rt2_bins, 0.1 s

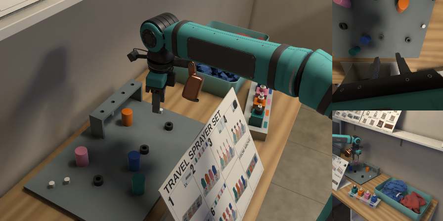R 593 -11 202, 0 -1 -100, 44 -90 0, 43. Base. Camera 78 595 824, 49 -61 -63, -75 -66 5

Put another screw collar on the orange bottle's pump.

0 130 132 108 128 128 138 155 128 128 128
